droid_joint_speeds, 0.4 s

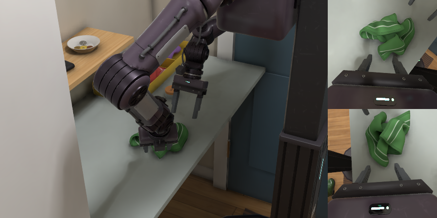R joints 7 37 -50 91 -47 -25 7, 313 -75 52, 0 47 -88, 100 0 0, 70. L joints 36 54 -107 102 1 -22 50, 303 132 49, 29 -41 -87, -81 -59 0, 60. Torso joints 888. Base. Camera -323 1167 995, 42 -72 -55, -88 -48 -3

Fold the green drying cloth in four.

[0.04, -0.17, -0.08, -0.21, 0.10, -0.01, -0.11, 0.42, 0.01, -0.20, -0.05, -0.21, 0.03, 0.02, 0.06, 0.51, -0.003, 0.000, 0.000, 0.000]
